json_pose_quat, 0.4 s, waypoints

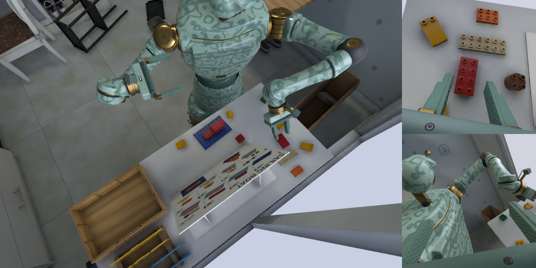R 428 -209 355, -26 96 -11, 94 22 -27, 110. L 584 199 55, 54 21 -81, 35 -94 -1, 46. Base. Camera 898 -127 942, -38 -2 -93, 11 99 -7
{"right": {"position": [0.428, -0.209, 0.355], "rotation": [0.582, -0.531, -0.522, -0.328], "gripper": 0.110}, "left": {"position": [0.584, 0.199, 0.055], "rotation": [0.060, -0.937, -0.168, -0.300], "gripper": 0.046}, "base": [0.000, 0.000, 0.000]}

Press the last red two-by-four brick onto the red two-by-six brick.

{"left": {"position": [0.594, 0.205, 0.049], "rotation": [0.063, -0.934, -0.176, -0.303]}}
